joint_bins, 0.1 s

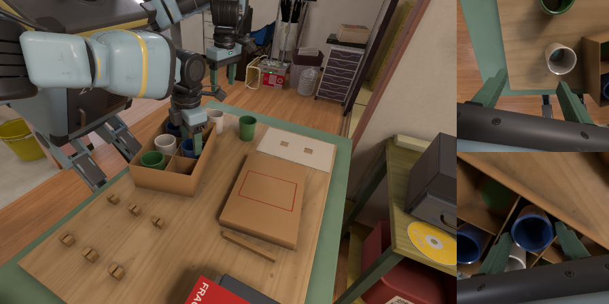R joints 138 21 -109 105 -78 74 20, 466 -60 92, 1 0 -100, 86 -51 0, 65. L joints 150 43 -111 118 110 -81 54, 436 185 163, -1 0 -100, -26 -97 0, 74. Torso joints 362. Base. Camera 763 -464 477, -32 70 -64, 90 44 4

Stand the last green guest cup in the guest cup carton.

134 134 132 129 134 134 127 151 128 128 128 128 128 128 128 171 128 128 128 128
